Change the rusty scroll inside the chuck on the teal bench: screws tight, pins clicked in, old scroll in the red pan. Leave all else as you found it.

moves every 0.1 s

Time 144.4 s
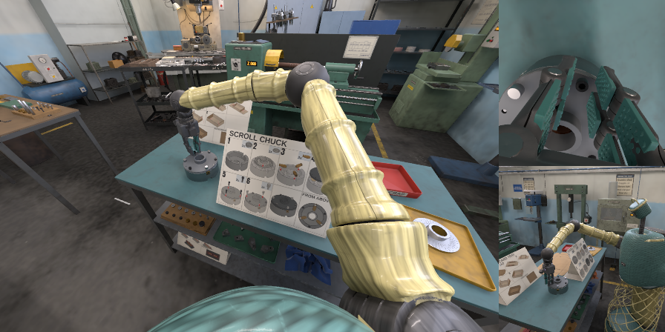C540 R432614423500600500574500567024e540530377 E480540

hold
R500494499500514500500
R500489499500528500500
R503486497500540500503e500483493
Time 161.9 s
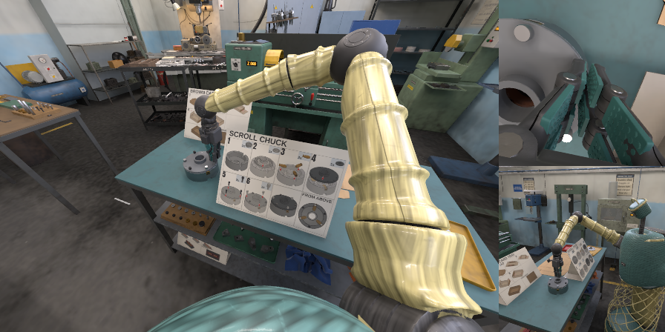C540 R459614410501600500594499465005e564514369 E480540

R499499500500445501500e512520509
R499499500500445501500
R499500500500447501500e510519507
R498500500500455501500
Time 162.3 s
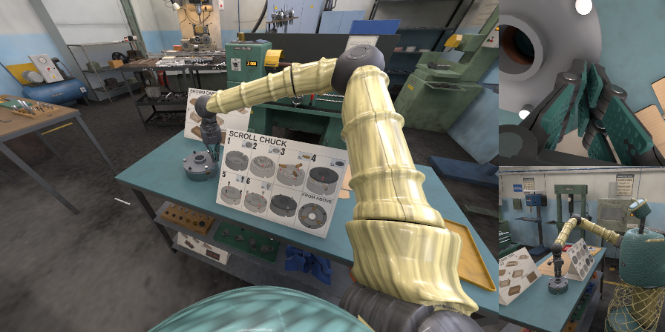C540 R459614410500600500590500543005e568521373 E480540

R498500500500465500500
R499500500500480500500
hold
hold
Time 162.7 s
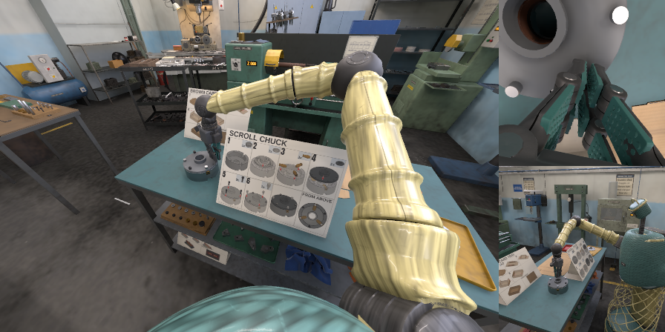C540 R460614410501600500571500570005e569524374 E480540

hold
R498500500500513501513e500499500
R498500500500528501500
R499500500500541500500e495489496
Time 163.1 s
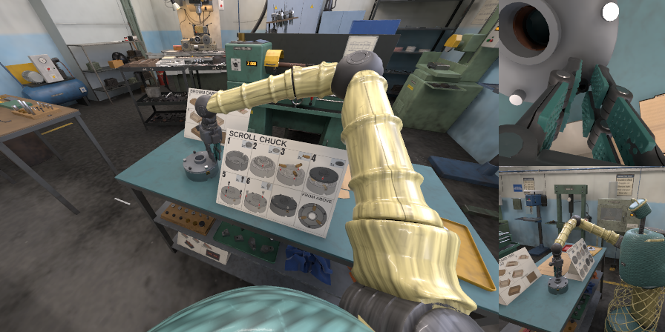C540 R459614410500600500583500555019e569523373 E480540

R500500500500549500500
R500498500500553500500e493483493
R500499500500554500500
R500500500500553500500e490482492
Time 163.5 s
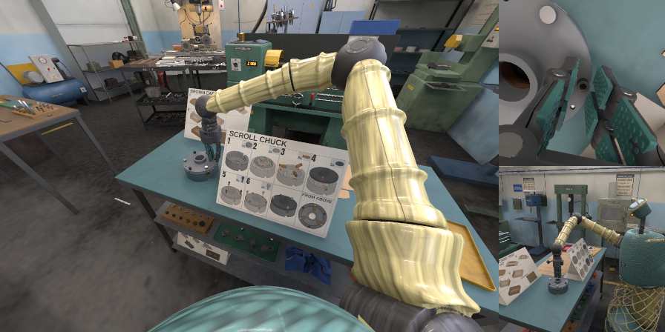C540 R459614410500600500600500492019e565516370 E480540

R500500499500554500500
R500499499500553500500e488481490
R500499499500553500500
R500500500499553500500e485481489
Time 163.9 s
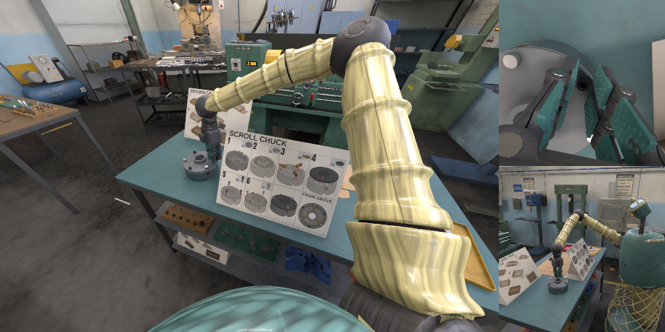C540 R459614410499600500564501423019e560507366 E480540

R499499500499554500500e483480489
R500499500500554499500
R500499500500552499500e480479486
R500500499500544500500
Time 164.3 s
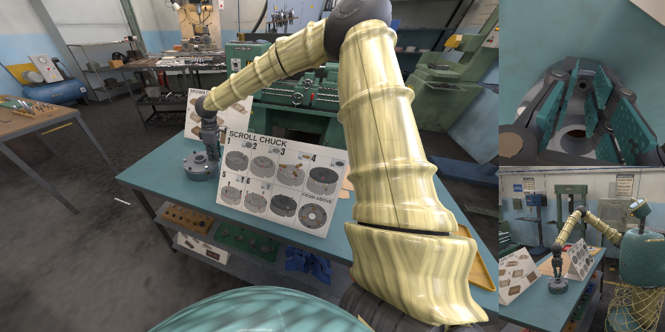C540 R459614410500600500488500401019e552499360 E480540

R500500500500532500488
R500499500500505500500
R499499500500479500500e510509507
R500500500500461500500
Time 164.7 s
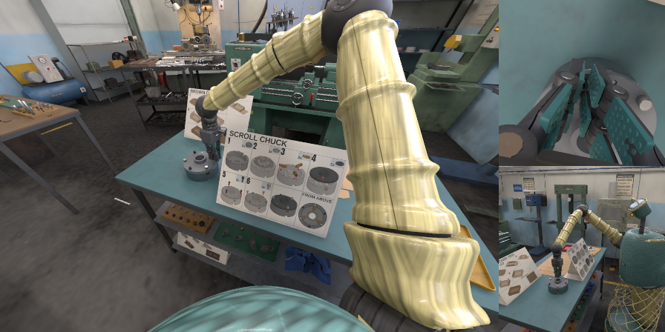C540 R460614410500600500467500405008e551497360 E480540

R499500500500451500500e520521515
R499500500500446500500
R499500500500445501497e520523514
R499500500500445501500
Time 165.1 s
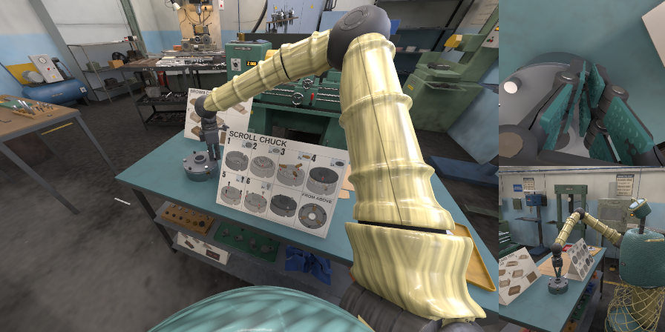C540 R459614410501600500531500405007e558506365 E480540

R499500500500445501500e517523512
R499500500500446501500
R499500500500446501500e514522510
R499500500501445500500
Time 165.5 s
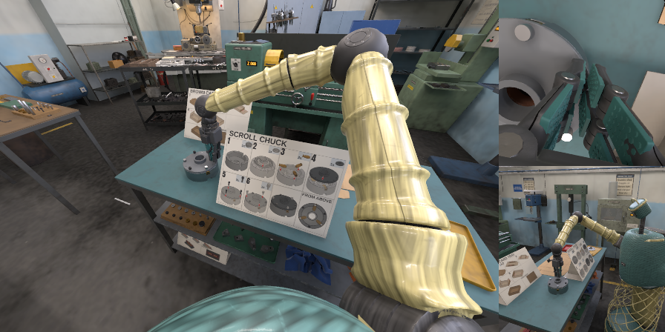C540 R459614410500600500594500466007e564514370 E480540

R499500501501445500500e511520509
R499500501500446501500
R499500501500448501500e510519508
R499500501500455501500
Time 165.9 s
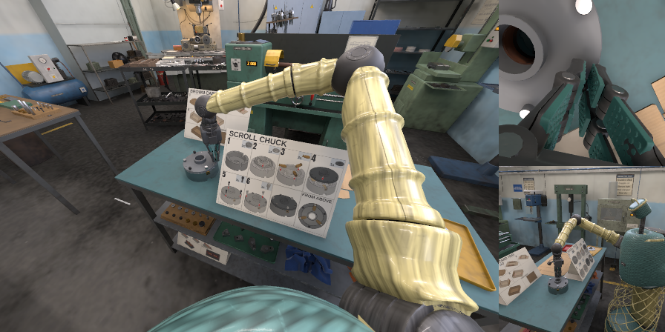C540 R459614410500600500590500543007e568522373 E480540

R499500501500467500512
R499500501500493500500
R498500501500519501500e499498499
R499499500500539501500
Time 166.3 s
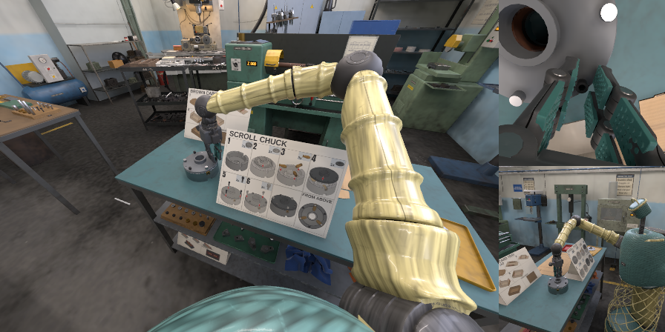C540 R459614410500600500580500560019e569523373 E480540

R501499499500549500500e494486494
R500499499500552500500
R500500500500554500500e491483493
R499499500500554500500
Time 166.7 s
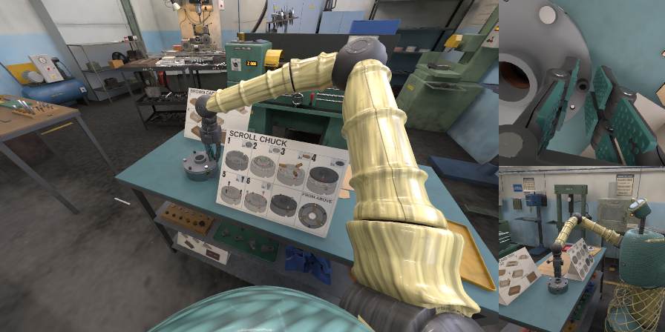C540 R459614410500600500600500492019e566516371 E480540

R500500499500553500500e489482492
R500499499500553500500
R500500500499554500500
R500499500500554500500e485480489
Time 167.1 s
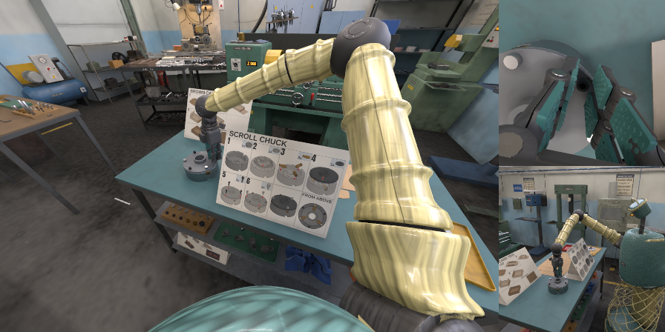C540 R459614410500600500555500417019e560508366 E480540

R499499499500553500500
R500499500500554500500
R500499500500552500500e481480487
R499500499500544500500
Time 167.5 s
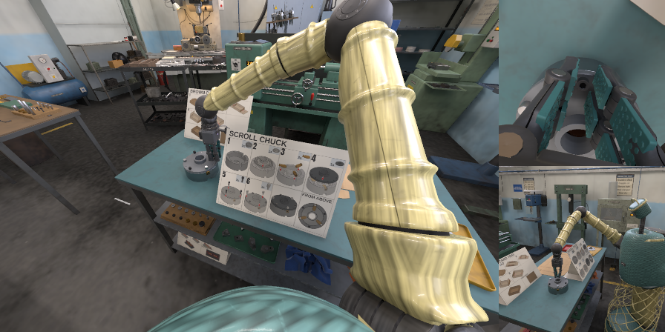C540 R459614410500600501479501402019e553499361 E480540

R500500500499532500488
R500499500500506500500
R500499500500479500500
R499499500500461500500e517518512
